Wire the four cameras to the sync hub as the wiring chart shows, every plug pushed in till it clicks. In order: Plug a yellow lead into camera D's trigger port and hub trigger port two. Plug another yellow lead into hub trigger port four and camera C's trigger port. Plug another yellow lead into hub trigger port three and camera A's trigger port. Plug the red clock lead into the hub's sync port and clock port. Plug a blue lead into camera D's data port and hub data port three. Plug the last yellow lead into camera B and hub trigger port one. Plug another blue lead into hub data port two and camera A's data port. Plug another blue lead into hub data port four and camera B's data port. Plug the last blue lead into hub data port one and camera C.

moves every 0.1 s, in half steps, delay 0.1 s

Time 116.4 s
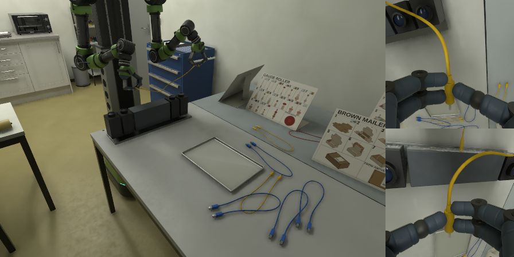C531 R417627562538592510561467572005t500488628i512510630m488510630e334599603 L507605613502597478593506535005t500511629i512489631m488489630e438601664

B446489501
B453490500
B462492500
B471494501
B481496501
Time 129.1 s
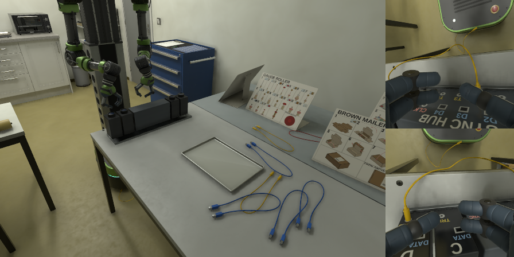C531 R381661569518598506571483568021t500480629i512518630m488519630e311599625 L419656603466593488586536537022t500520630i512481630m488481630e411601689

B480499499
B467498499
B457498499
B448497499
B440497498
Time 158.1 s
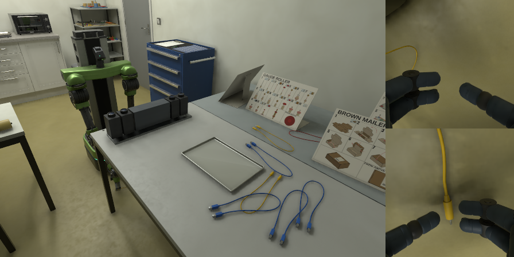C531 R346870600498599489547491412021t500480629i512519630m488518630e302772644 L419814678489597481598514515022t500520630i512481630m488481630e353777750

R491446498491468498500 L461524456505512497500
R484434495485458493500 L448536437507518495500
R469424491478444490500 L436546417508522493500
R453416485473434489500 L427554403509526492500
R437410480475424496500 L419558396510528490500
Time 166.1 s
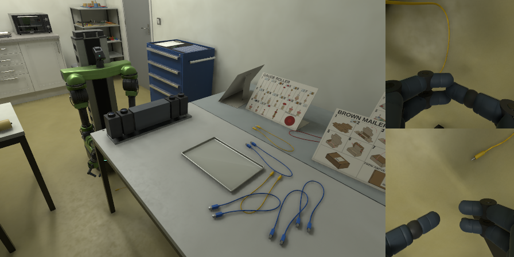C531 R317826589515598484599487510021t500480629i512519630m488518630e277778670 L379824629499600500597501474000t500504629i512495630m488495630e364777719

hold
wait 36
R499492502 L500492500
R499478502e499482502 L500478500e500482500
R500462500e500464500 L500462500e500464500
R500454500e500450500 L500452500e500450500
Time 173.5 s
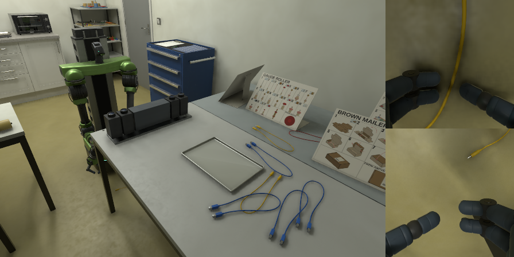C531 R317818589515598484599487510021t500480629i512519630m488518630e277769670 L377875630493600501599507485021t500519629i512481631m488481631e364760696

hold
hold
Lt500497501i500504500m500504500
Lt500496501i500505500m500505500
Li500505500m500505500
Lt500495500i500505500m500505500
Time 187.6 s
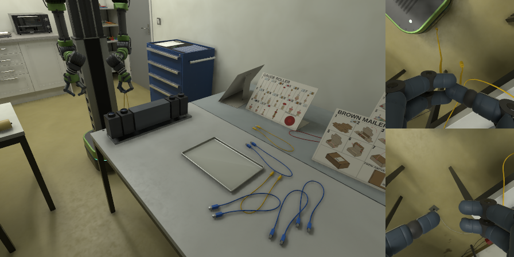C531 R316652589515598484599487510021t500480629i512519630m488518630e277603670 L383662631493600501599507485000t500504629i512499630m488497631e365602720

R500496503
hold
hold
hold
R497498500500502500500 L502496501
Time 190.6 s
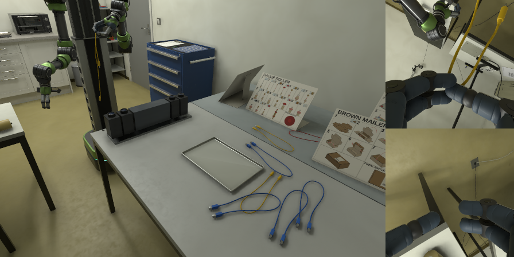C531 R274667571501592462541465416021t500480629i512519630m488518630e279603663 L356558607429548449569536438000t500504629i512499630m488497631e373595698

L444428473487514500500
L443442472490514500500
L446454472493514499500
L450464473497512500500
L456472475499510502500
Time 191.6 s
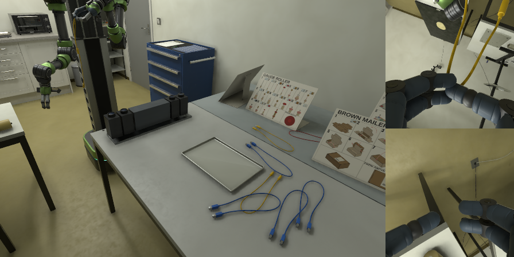C531 R274667571501592462541465416021t500480629i512519630m488518630e279603663 L337540596421545458558531425000t500504629i512499630m488497631e368583678

L500498503499500502500
hold
hold
hold
hold
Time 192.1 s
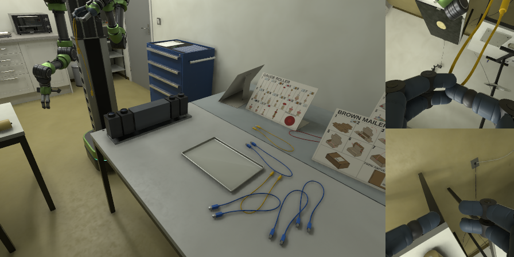C531 R274667571501592462541465416021t500480629i512519630m488518630e279603663 L337540595421544458558531425000t500504629i512499630m488497631e368583678

L499498507
L501498508
hold
hold
hold
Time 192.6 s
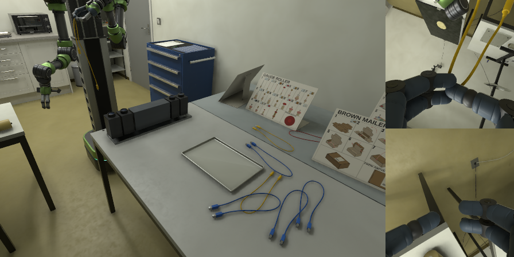C531 R274667571501592462541465416021t500480629i512519630m488518630e279603663 L337540596421544458558531425000t500504629i512499630m488497631e368583678

hold
hold
hold
hold
hold
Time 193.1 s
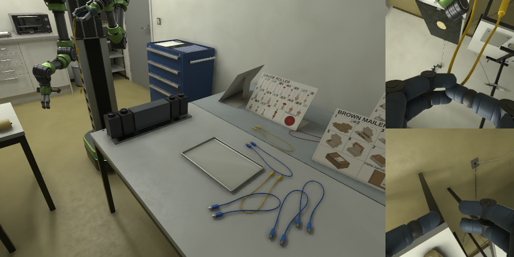C531 R274667571501592462541465416021t500480629i512519630m488518630e279603663 L337540596421544458558531425000t500504629i512499630m488497631e368583679

hold
hold
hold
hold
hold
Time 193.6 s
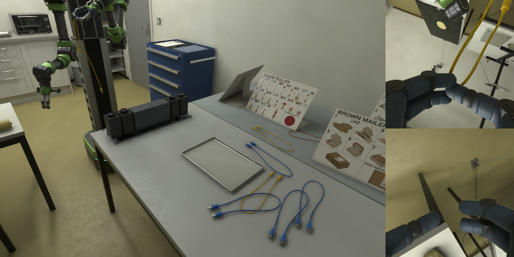C531 R274667571501592462541465416021t500480629i512519630m488518630e279603663 L337540596421544458558531425000t500504629i512499630m488497631e368583678

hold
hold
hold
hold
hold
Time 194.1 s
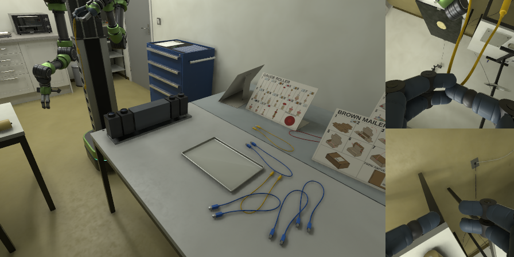C531 R274667571501592462541465416021t500480629i512519630m488518630e279603663 L337540596421544458558531425000t500504629i512499630m488497631e368583678

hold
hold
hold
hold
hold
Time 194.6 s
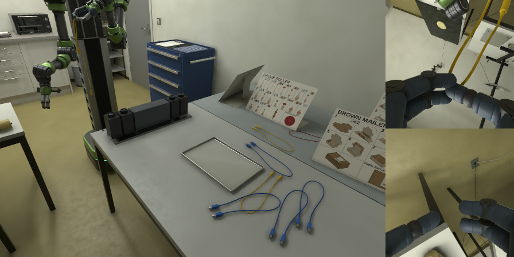C531 R274667571501592462541465416021t500480629i512519630m488518630e279603663 L337540596421544458558531425000t500504629i512499630m488497631e368583678

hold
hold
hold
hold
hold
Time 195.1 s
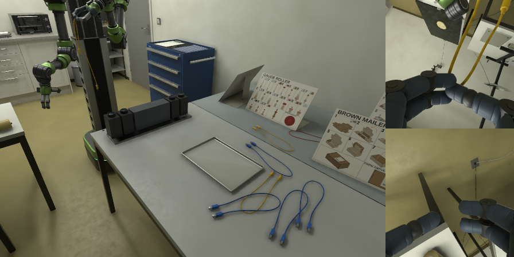C531 R274667571501592462541465416021t500480629i512519630m488518630e279603663 L337540596421544458558531425000t500504629i512499630m488497631e368583678

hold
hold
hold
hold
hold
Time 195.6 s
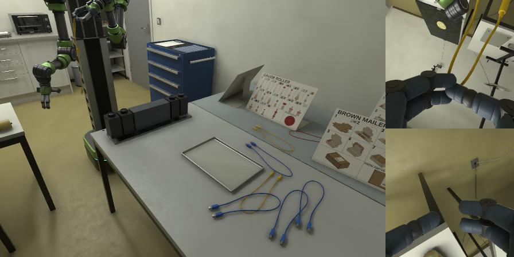C531 R274667571501592462541465416021t500480629i512519630m488518630e279603663 L337540596421544458558531425000t500504629i512499630m488497631e368583678

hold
B504501500
B510501500
B517502500
R503500500 B523503500
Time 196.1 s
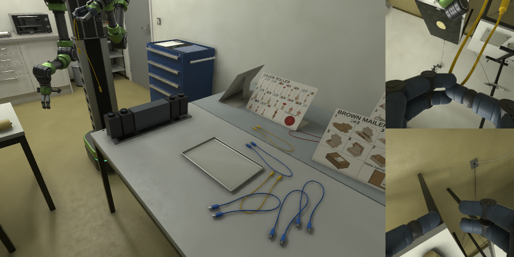C531 R275667569501592462540465416021t500480629i512519630m488518630e280603662 L338540595421544458558531424000t500504629i512499630m488497631e369583677

B529504500
B535504500
B540505501
B544506501
B548506500
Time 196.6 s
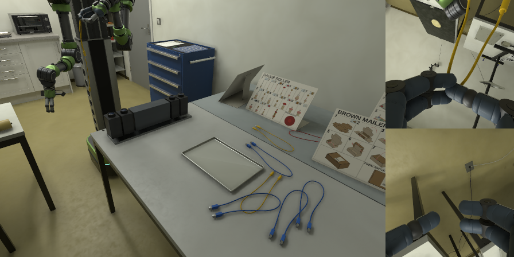C531 R289667556501592462541465416021t500480629i512519630m488518630e292603651 L352540582421544458558531425000t500504629i512499630m488497631e381583666

B552506500
B556507500
B558507501
B560507501
B560508501
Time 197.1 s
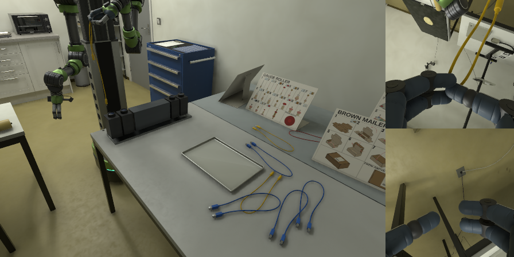C531 R310667536501592462541465416021t500480629i512519630m488518630e312603631 L373540561421544457558531425000t500504629i512499630m488497631e402583646

B561508500
B561508500
B560507500
B558507500
B556507501
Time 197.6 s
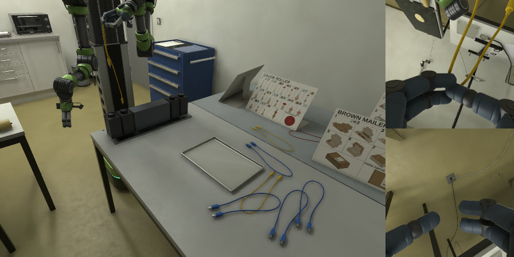C531 R334667513501592462541465416021t500480629i512519630m488518630e336603608 L397540539421544457558531425000t500504629i512499630m488497631e425583624

B553507501
B550506500
B545506500
B541505500
B536504500
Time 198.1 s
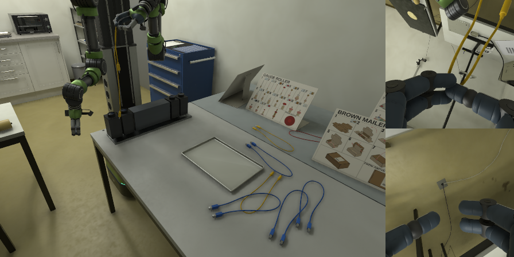C531 R352667496501593462541465416021t500480629i512519630m488518630e356603589 L415540522421544457558531425000t500504629i512499630m488497631e445583605

B530504500
B524503501
B518502501
B512501500
hold
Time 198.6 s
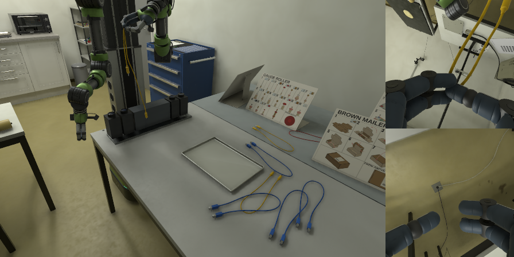C531 R364667485501593462541465416021t500480629i512519630m488518630e367603579 L427540511421544457558531425000t500504629i512499630m488497631e456583594

hold
hold
hold
hold
R503498500
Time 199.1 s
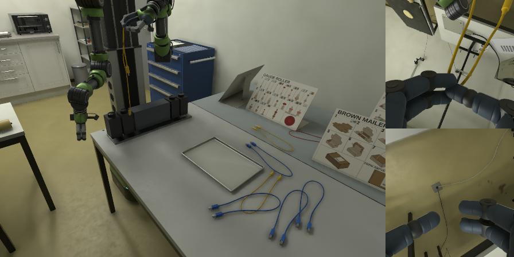C531 R363667485501592462541465416021t500480629i512519630m488518630e368603578 L426540511421544457558531425000t500504629i512499630m488497631e457583593

hold
hold
hold
hold
hold
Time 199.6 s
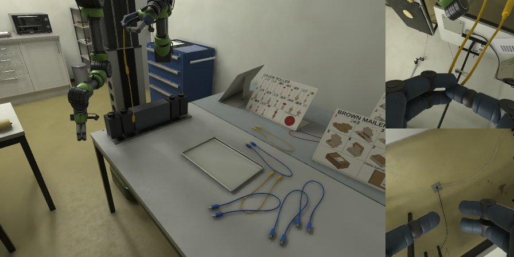C531 R364667485501592462541465416021t500480629i512519630m488518630e368603578 L427540510421544457558531425000t500504629i512499630m488497631e457583593

hold
hold
hold
hold
hold
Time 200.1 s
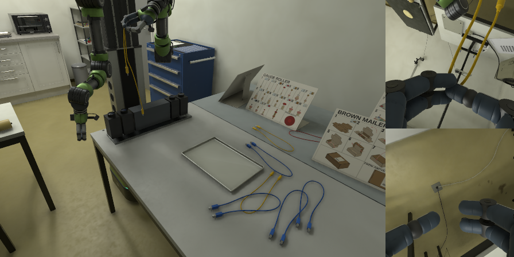C531 R364667485501592462541465416021t500480629i512519630m488518630e368603577 L427540510421544457558531425000t500504629i512499630m488497631e457583593

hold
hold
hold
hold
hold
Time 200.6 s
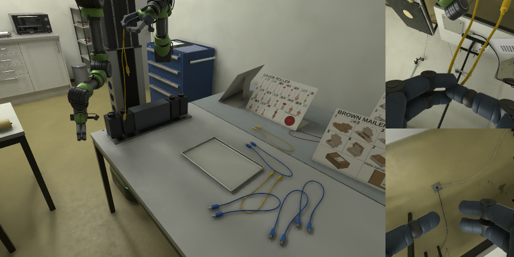C531 R364667485501592462541465416021t500480629i512519630m488518630e368603578 L427540510421544457558531425000t500504629i512499630m488497631e457583593

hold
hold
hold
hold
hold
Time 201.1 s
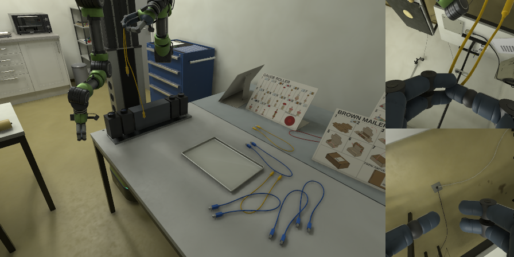C531 R364667485501592462541465416021t500480629i512519630m488518630e368603578 L427540510421544457558531425000t500504629i512499630m488497631e457583593

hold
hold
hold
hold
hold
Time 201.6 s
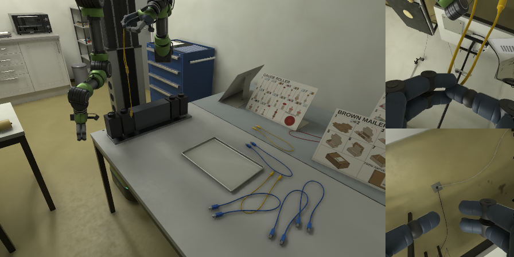C531 R364667485501592462541465416021t500480629i512519630m488518630e368603578 L427540510421544457558531425000t500504629i512499630m488497631e457583593

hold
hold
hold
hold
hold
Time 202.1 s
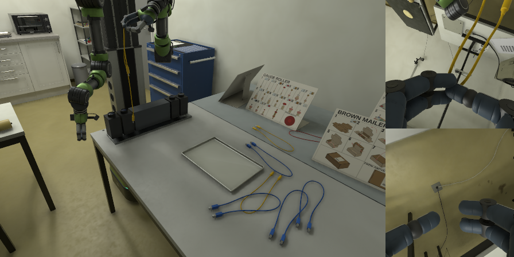C531 R364667485501592462541465416021t500480629i512519630m488518630e368603578 L427540510421544457558531425000t500504629i512499630m488497631e457583593

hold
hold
L500516500504496498500
L499538494508492494500
L502568491514486489500
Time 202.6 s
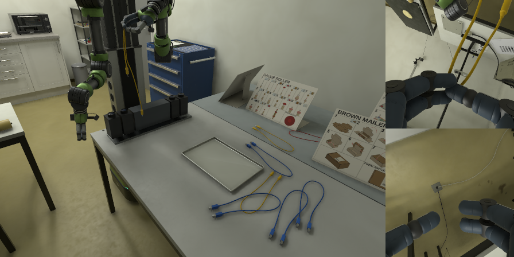C531 R364667485501592462541465416021t500480629i512519630m488518630e368603578 L427542510422545457559532426000t500504629i512499630m488497631e457583593

L506588489518482484500
L509606489522478479500
L509614489523478475500
L510618488526478475500
L512618489527480473500
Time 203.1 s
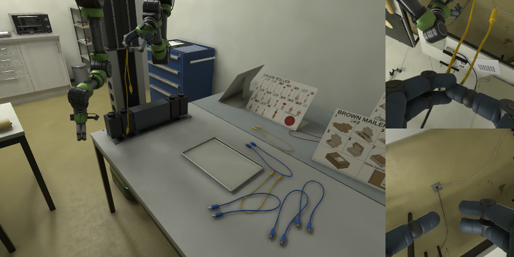C531 R364667485501592462541465416021t500480629i512519630m488518630e368603578 L428563507436562455573533440000t500504629i512499630m488497631e453587599

L520616498526480475500
L535610511523480472500
L556588533514476473500
L577564555506474474500
L588546569500472474500
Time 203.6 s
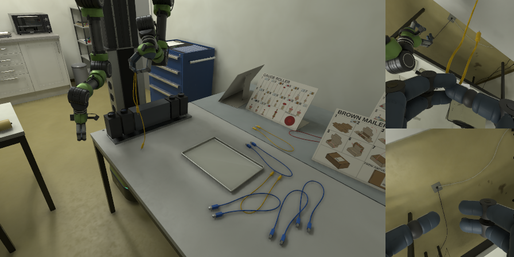C531 R364667485501593462541465416021t500480629i512519630m488518630e368603577 L436588508457580458587525459000t500504629i512499630m488497631e450591605

L594538574499470476500
L593538576502470476500
L591540575505472478500
L588546572510474482500
L588550572511476486500
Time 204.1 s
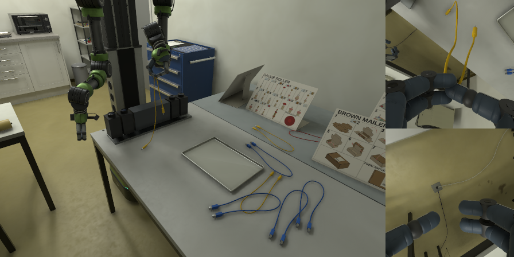C531 R364667485501592462541465416021t500480629i512519630m488518630e368603577 L457597524482586452597509479000t500504629i512499630m488497631e452599622

L587554574512478492500
L587554574512478494500
L586556572514476499500
L584556571516476500500
L581562571517476501500
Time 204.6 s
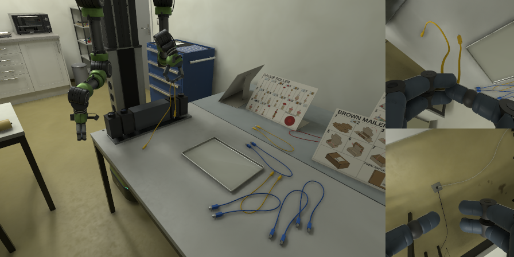C531 R364667485501592462541465416021t500480629i512519630m488518630e368603577 L477609539494591459600506497000t500504629i512499630m488497631e455602635

L580566570520476501500
L577572568522476502500
L575574566522476502500
L572578567522476505500
L572578567523476506500
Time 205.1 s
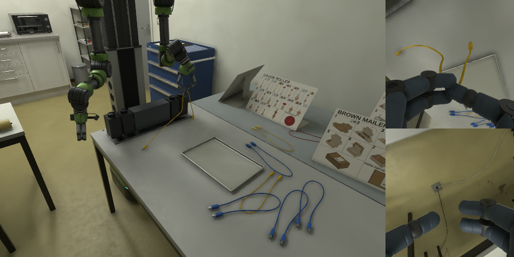C531 R364667485501592462541465416021t500480629i512519630m488518630e368603577 L494625554498596472598507516000t500504629i512499630m488497631e456603643

L572578564522474508500
L570580563524474509500
L564588557525474510500
L551594545525474510500
L520594511524482509500
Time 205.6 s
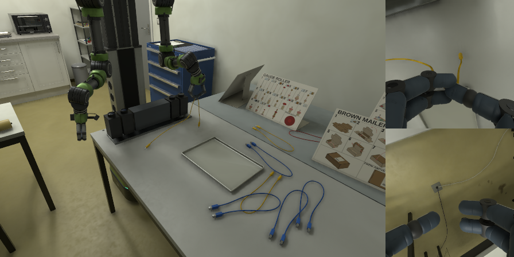C531 R364667485501592462541465416021t500480629i512519630m488518630e368603577 L509644568494599490593510536000t500504629i512498630m488497631e457603644

L483588473518490507500
L453576441507498501500
L440568425498498496500
L439568419489498494500
L446574420487496494500
